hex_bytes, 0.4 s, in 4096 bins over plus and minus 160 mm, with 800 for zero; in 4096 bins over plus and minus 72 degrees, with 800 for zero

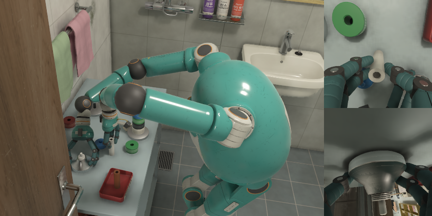R -261 985 915, 5 70 -71, 100 -8 -2, 73, tips 0 -48 145, 12 48 146, -12 36 146. L -150 938 986, 0 100 1, -29 1 -96, 15, tips 0 17 146, 12 -15 147, -12 -14 147. Base. Camera 1766, 4 60 80, 100 -6 0

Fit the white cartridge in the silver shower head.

8008008008008008008A180080080080080080080080080080782262A7FF8007F2FEE80076D7A68008797C68008877B8800800800
